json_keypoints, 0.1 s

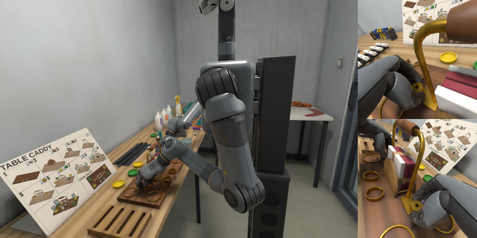R 397 -137 50, -18 30 -94, 75 66 7, 20, tips 17 30 123, 25 67 125, 6 66 124, -13 40 64. L 398 94 51, 30 -16 -94, -62 -78 -6, 20, tips 17 -31 122, 25 -66 124, 6 -69 123, -13 -40 63. Base. Camera 16 722 545, 30 -91 -27, -95 -29 -6
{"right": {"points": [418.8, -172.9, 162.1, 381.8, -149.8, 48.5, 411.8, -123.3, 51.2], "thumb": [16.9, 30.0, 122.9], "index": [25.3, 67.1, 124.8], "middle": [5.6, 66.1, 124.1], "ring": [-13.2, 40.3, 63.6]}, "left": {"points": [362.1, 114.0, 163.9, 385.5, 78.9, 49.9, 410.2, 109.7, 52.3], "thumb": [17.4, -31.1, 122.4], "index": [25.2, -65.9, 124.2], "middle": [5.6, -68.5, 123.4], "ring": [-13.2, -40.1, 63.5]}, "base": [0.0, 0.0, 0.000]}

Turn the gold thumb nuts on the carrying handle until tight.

{"right": {"points": [409.5, -175.9, 162.9, 384.0, -142.4, 49.8, 405.8, -129.6, 51.5], "thumb": [18.1, 38.2, 120.8], "index": [24.4, 59.3, 122.8], "middle": [5.6, 62.3, 122.8], "ring": [-13.2, 40.4, 61.3]}, "left": {"points": [364.1, 121.4, 164.6, 387.0, 87.0, 51.3, 405.7, 102.9, 52.9], "thumb": [17.3, -36.9, 121.5], "index": [24.9, -60.8, 122.8], "middle": [5.6, -66.1, 122.6], "ring": [-13.1, -40.1, 61.4]}, "base": [0.1, 0.0, 0.000]}
